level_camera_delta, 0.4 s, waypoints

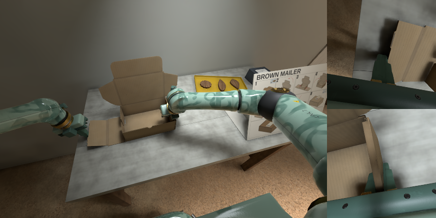R 31 528 431, -12 90 43, 96 -1 27, 9. L -353 528 308, 20 97 12, 94 -22 25, 0. Base. Head -14 49. Camera 553, 0 75 66, 100 0 0

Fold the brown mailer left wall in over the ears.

R501512501501500500496 L519460507509501487501 B500500500
